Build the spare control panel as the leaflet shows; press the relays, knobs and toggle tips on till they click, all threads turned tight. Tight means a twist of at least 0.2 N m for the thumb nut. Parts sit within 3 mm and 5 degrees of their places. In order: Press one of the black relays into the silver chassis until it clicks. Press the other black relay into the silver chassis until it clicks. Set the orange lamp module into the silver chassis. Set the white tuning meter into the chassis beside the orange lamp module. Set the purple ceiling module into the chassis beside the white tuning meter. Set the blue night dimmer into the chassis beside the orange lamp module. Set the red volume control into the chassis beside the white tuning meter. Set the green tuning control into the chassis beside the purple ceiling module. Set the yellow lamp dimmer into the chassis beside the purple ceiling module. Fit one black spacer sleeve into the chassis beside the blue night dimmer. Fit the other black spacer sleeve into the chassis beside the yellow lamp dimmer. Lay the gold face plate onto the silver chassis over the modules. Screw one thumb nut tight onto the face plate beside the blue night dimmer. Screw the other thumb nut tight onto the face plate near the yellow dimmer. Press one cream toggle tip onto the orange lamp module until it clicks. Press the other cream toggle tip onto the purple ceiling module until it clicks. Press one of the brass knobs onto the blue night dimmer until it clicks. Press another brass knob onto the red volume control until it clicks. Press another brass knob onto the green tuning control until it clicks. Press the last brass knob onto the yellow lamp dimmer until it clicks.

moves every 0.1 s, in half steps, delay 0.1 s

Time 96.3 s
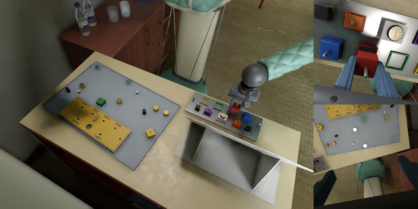C555 R446579412500600500415500553110e385540522 L595697378500600500412500547033e703593420

hold
L499500504
hold
hold
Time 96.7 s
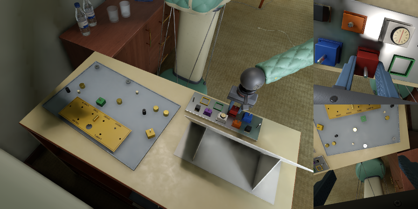C555 R446579412500600500415500553110e385540522 L595701378500600500412500547033e703593420

hold
L498496502
L496496501
hold
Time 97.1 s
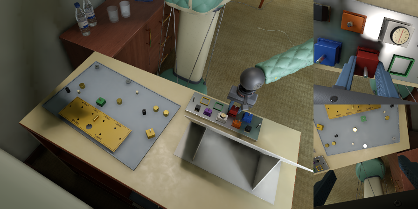C555 R446579412500600500415500553110e385540522 L595701378500600500412500547033e703593419

L497496504
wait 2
L500496502
hold
L502498502
L501500504
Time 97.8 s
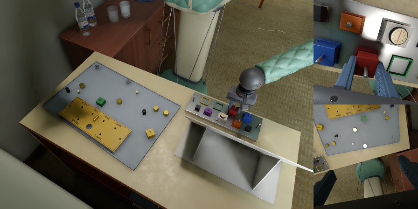C555 R446579412500600500415500553110e385540522 L594701378500600500412500547033e702593419

L501502504
L499504504
L500506502
L500506502
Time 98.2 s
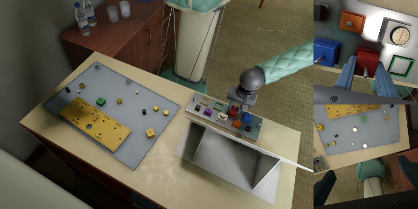C555 R446579412500600500415500553110e385540522 L595702378500600500412500547033e702593419

L500504502
L500502502
L500502502
hold
